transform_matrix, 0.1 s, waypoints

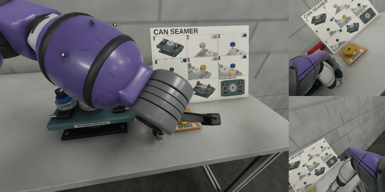R 495 -299 228, 33 76 -56, 91 -42 -4, 96, tips 15 -12 123, 21 106 124, 4 106 125, -13 107 122. L 453 57 37, 2 0 -100, -96 -27 -2, 24, tips 16 -27 124, 24 -65 126, 7 -66 125, -10 -43 56. Base. Camera 204 25 343, 78 23 -59, 28 -96 0
right matrix: 0.264 0.908 0.326 0.495 0.490 -0.418 0.765 -0.299 0.830 -0.042 -0.556 0.228; gripper: 0.096; thumb: 0.015 -0.012 0.123; index: 0.021 0.106 0.124; middle: 0.004 0.106 0.125; ring: -0.013 0.107 0.122
left matrix: 0.266 -0.964 0.017 0.453 -0.964 -0.266 0.003 0.057 0.001 -0.017 -1.000 0.037; gripper: 0.024; thumb: 0.016 -0.027 0.124; index: 0.024 -0.065 0.126; middle: 0.007 -0.066 0.125; ring: -0.010 -0.043 0.056
base: 0.000 0.000 0.000

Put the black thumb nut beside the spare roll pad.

right matrix: 0.265 0.908 0.326 0.495 0.490 -0.418 0.765 -0.299 0.830 -0.042 -0.556 0.228
left matrix: 0.207 -0.978 -0.002 0.453 -0.978 -0.207 0.006 0.057 -0.006 0.001 -1.000 0.018; gripper: 0.010; thumb: 0.018 -0.041 0.119; index: 0.022 -0.057 0.123; middle: 0.007 -0.059 0.123
base: 0.000 0.001 -0.001
